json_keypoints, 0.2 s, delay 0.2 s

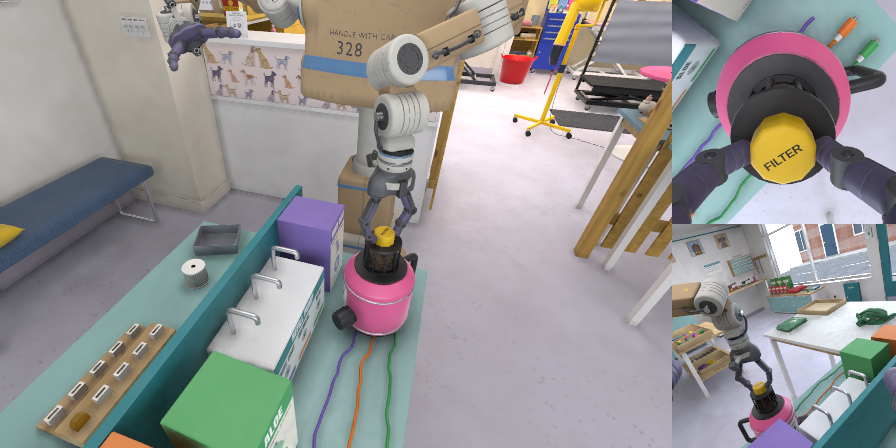R 343 -318 518, 64 77 -7, 71 -62 -35, 126, tips 0 -74 146, 0 74 147. L 491 116 243, 0 0 -100, -66 75 0, 35, tips 0 26 146, 0 -26 147. Camera 1029 160 657, -77 -21 -60, -27 96 2
{"right": {"points": [266.9, -409.9, 526.9, 291.5, -272.7, 543.8, 394.8, -362.7, 493.2], "thumb": [0.0, -74.4, 146.1], "index": [0.0, 73.6, 146.7]}, "left": {"points": [490.5, 115.4, 363.4, 472.3, 136.6, 243.4, 508.8, 94.9, 243.3], "thumb": [0.0, 26.0, 145.9], "index": [0.0, -26.0, 146.5]}}

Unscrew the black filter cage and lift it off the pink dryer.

{"right": {"points": [266.7, -410.1, 527.4, 291.3, -272.8, 544.2, 394.7, -362.9, 493.7]}, "left": {"points": [490.0, 115.4, 364.4, 469.4, 114.5, 244.5, 509.9, 115.6, 244.4], "thumb": [0.0, 9.3, 140.6], "index": [0.0, -1.6, 138.2]}}
